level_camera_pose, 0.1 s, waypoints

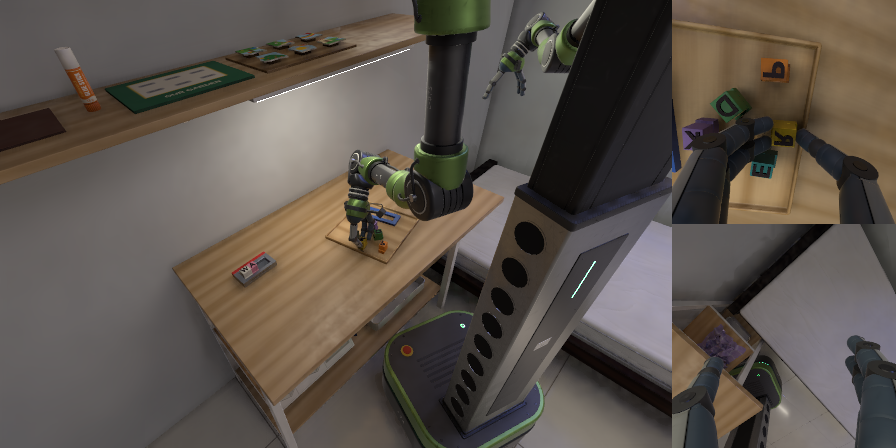R 637 508 1353, 0 100 4, 99 -1 15, 126, tips 0 -75 146, 12 74 147, -12 74 147. L 40 720 769, 10 99 -6, -53 0 -85, 23, tips 0 21 146, 12 -20 147, -12 -20 147. Base. Camera 757, -4 65 76, 100 6 0
R659627588500600504599499515126t500500500i500500500m500500500 L510680442510599494447500415023t500500500i500500500m500500500 B500500500

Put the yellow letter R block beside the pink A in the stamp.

L510680442510599494448500415015t500497500i500505500m500504500
